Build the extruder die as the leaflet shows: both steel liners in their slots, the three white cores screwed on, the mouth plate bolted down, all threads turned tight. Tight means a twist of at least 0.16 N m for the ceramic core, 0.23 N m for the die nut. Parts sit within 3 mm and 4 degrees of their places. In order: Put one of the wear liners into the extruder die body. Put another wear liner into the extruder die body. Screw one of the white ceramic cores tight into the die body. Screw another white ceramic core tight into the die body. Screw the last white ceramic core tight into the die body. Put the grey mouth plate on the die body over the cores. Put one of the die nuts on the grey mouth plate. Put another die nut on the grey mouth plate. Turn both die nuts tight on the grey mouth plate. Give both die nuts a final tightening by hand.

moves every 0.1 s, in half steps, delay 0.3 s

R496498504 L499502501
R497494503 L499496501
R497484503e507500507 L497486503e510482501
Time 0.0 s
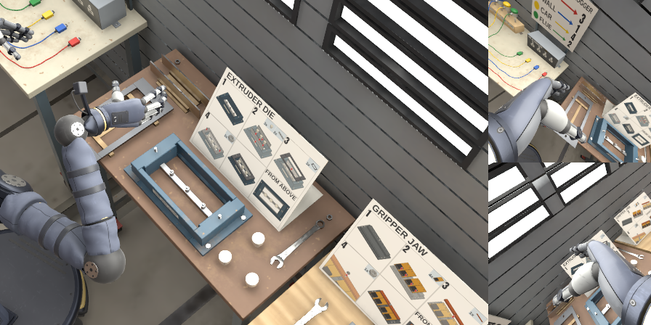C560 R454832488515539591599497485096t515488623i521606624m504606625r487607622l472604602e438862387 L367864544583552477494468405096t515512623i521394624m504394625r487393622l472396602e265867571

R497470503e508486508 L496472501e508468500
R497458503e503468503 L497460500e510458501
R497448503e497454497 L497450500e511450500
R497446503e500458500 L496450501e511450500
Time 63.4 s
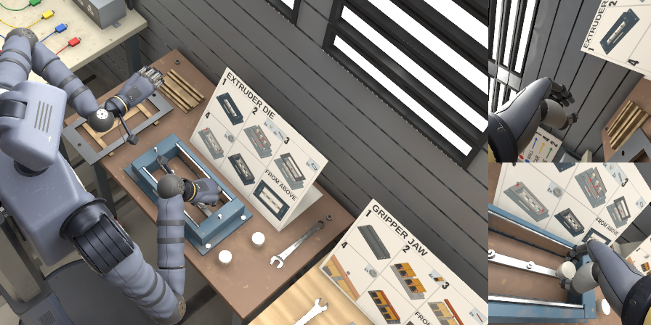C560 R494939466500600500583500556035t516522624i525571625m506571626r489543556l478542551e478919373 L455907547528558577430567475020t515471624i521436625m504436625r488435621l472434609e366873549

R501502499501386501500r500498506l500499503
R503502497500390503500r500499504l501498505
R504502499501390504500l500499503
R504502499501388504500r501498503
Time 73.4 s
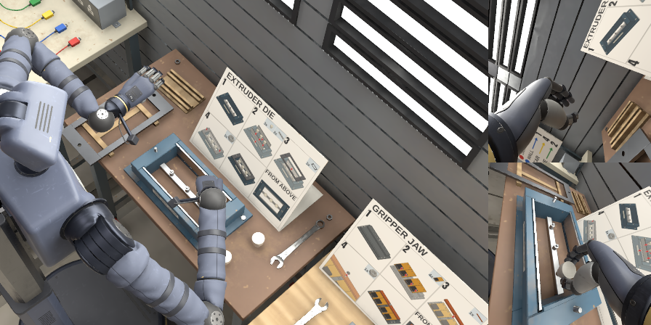C560 R494939466499600500499500600031t514524624i524569625m506570625r491540559l479539553e498902360 L455907546527558577430567475020t515471624i521436625m504436625r488435621l472434609e366872549

R501502496499612499500t502511498i499493499m500494498
R500502497499578499500t500505499i499497499m500498499
R500502497499532499500t499500500i500501500m500501500r501499500l500499501
R503502497499472499500t500498500i500502500m500502500
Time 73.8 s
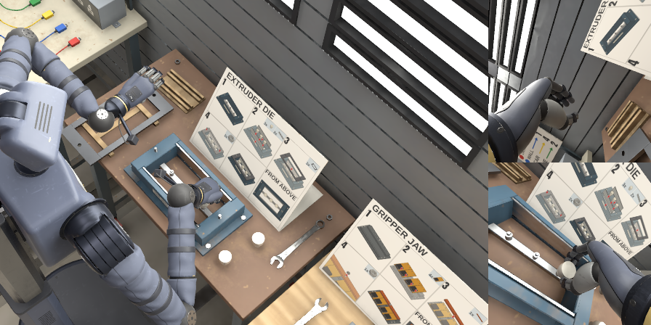C560 R494939466499600501574501567031t516524624i524569625m506569625r490541557l479541552e480917369 L455907546527558577430567475020t515471624i521436625m504436625r488435621l472434609e366872549

R503504497499420499500t500497500i500503500m500503500
R503504497500394500500t500496500i500504500m500504500
R503504497499386501500
R503502497500384503500r500499502l501500502
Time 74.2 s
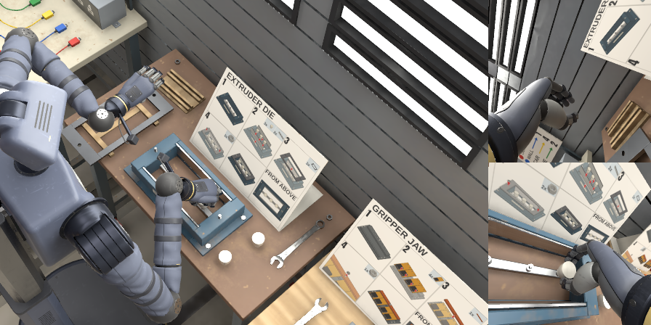C560 R494939466500600500589500546034t515522624i524571626m506571625r491540557l478540552e474921375 L455907547528558577430567475020t515471624i521436625m504436625r488435621l472434609e366872549

R503502497500386503500r499501505l501498503
R503502497501388501500r499500505l500499505
R503502497503390503500
R503502497501390504500i499500500r500500502l500501503e544478569
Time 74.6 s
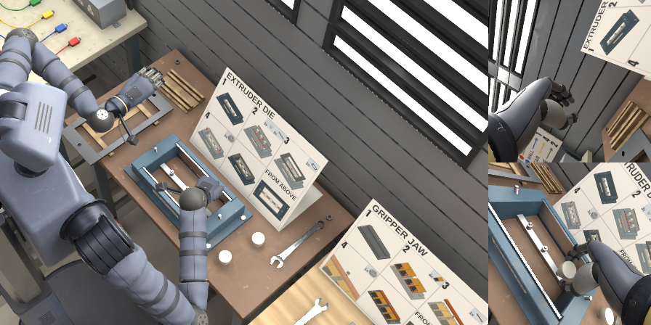C560 R494940466500600499526501597041t515519624i524575626m506575625r491540558l478540553e493907361 L455907546528558577430567475020t515471624i521436625m504436625r488435621l472434609e366872549

R501502499500388503500r500500502l501500502
R500502500501384501500r500500502l501500502
R501502501501384501500r500500502
R500502500499384501500
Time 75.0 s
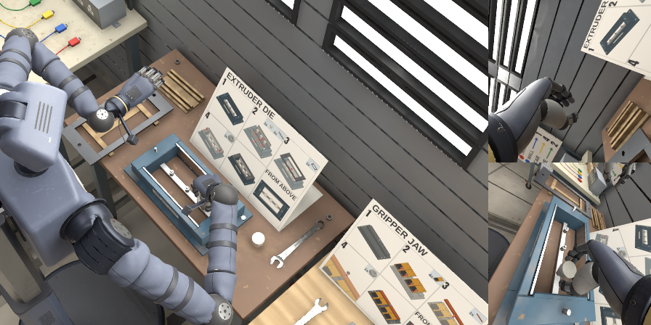C560 R494940465501600499447501585042t515518624i524575626m506575625r490540563l478539558e506896366 L455907546527558577430567475020t515471624i521436625m504436625r488435621l472434609e366872549

R499502499499386501500t500502500i500498500m500498500
R501500499499418501500t500505500i500495500m500495500
R501500499499460501500i500495500m500495500
Rt500504500i500495500m500495500
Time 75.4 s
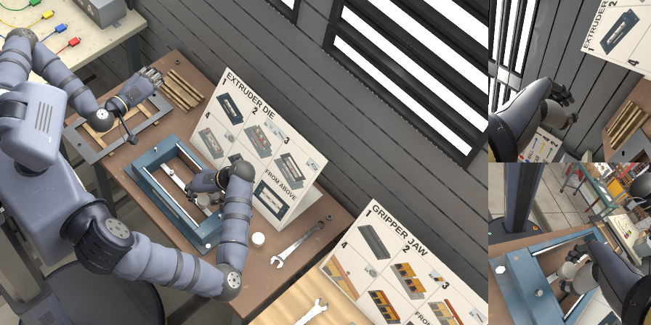C560 R494940466501600500401501515042t515518624i523575626m506575625r490540565l479539560e511893386 L455907546527558577430567475020t515471624i521436625m504436625r488435621l472434609e366872549

R500502497500502500500t499500500i500499500m500499500
R501504499500538500500t500506499i500497499m500498499l500501499
R501504499500582500500t501512498i500495499m500496498r500500497l500500497
R501504496500606500500t502515497i499494499m500494498l501500497
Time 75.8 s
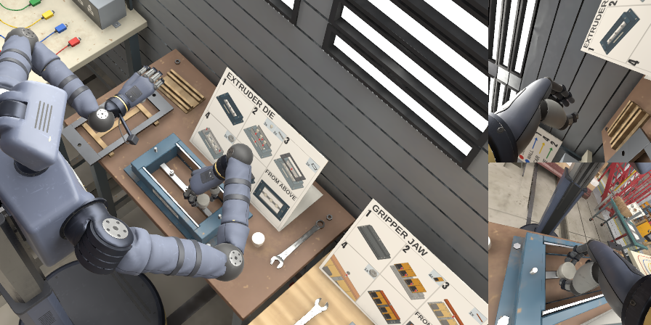C560 R494939466500600500403500477034t515521624i523570626m506570625r490540565l479539560e512891395 L455907547527558577430567475020t515471624i521436625m504436625r488435621l472434609e366872549

R501502496500612500500r500500497l501500497
R503502497500612500500t503515497i499493498m499492498r500500497l501501497
R503504497501612499500t503514497i499492498
R501504496501612499500r500500497l500500498
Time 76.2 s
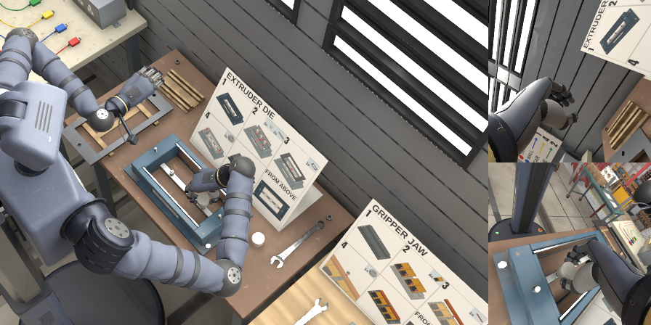C560 R494940466500600499407501538031t514523624i524569625m507570625r490540563l479539557e510895378 L455907546528558577430567475020t515471624i521436625m504436625r488435621l472434609e366872549

R501504496503610500500m500492498r500501497l500500498
R501504496503608500500e449548486
R501502496501610499500
R503504497499612499500r500501498l500501498
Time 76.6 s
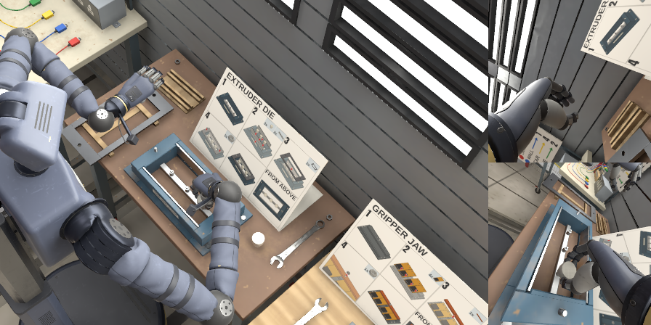C560 R494940466500600498457501590031t515524624i523569625m506570625r490540560l479540554e505896364 L455907547528558577430567475020t515471624i521436625m504436625r488435621l472434609e366872549

R503504497499614499500
R501502496499616499500
R501502496499614499500r499501499l500501499
R501502496499584499500
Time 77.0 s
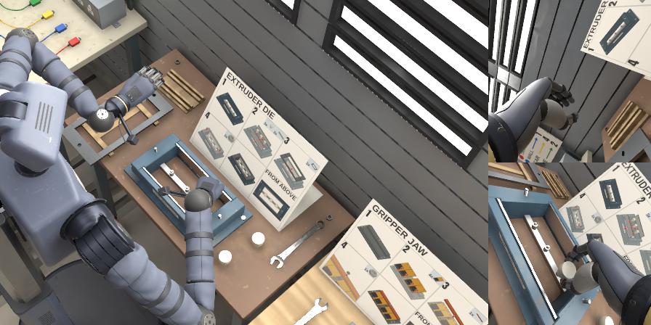C560 R494940466499600500536501593031t515524624i524569625m506569625r490541558l479540553e493907361 L455907546527558577430567475020t515471624i521436625m504436625r488435621l472434609e366873549

R501502496499540499500
R501502496
hold
Rt501513497m500493498r500501500
